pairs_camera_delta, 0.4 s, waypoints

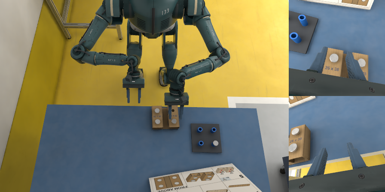R -55 25 1175, 0 97 23, -100 -1 3, 45. L 153 100 1090, 2 90 43, -100 1 2, 41. Base. Camera 1162, -2 -37 -93

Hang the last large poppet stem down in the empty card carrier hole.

R: position x=+0 y=+0 z=+0 | L: position x=+130 y=+69 z=-35 rotation rx=-2.6 ry=-2.1 rz=-5.6 grip=+3 | base forward=+0 left=+0 turn_left=+0.0
